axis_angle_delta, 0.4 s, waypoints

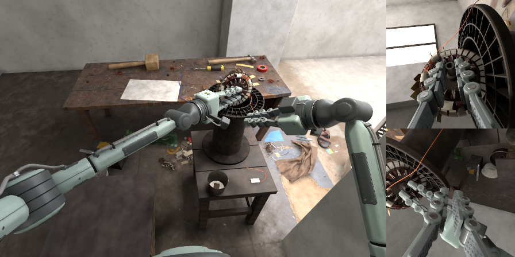R 573 -220 677, 62 48 -62, -74 61 -28, 8. L 697 -200 678, 59 -80 -14, -20 3 -98, 15. Camera 148 -8 1091, 70 -7 -71, -9 -100 0

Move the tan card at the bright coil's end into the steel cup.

right position: 11.0 -1.4 10.6; rotation: 0.09 -0.98 0.18 18.1; gripper: 0.9
left position: 0.0 0.0 0.0; rotation: -0.91 -0.18 0.37 0.2; gripper: 0.0
